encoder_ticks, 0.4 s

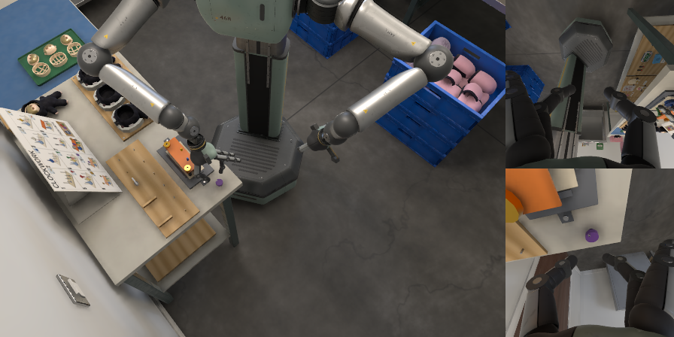R joints 71 34 -103 106 -45 -26 11, 485 -32 885, 23 34 -91, -76 65 5, 38, tips 0 -28 145, 23 101 131, 0 27 147, -23 103 129. L joints 76 72 -103 121 -67 7 -86, 307 281 937, -27 -30 -91, 74 -67 0, 44, tips 0 31 144, 23 -101 131, 0 -30 146, -23 -102 129. Torso joints 855. Base. Camera 1007 266 2175, -41 -12 -91, -24 97 -1
2851,2434,874,3251,1539,1754,2169,38,0,-28,145,23,101,131,0,27,147,-23,103,129,2918,2868,872,3427,1283,2125,1073,44,0,31,144,23,-101,131,0,-30,146,-23,-102,129,855,0,0,2048

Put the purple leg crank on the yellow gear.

2812,2383,862,3171,1569,1762,2128,38,0,-29,145,23,103,129,0,27,147,-23,102,129,2911,2982,876,3450,1274,2134,1030,44,0,31,144,23,-103,129,0,-29,146,-23,-102,129,855,0,0,2048
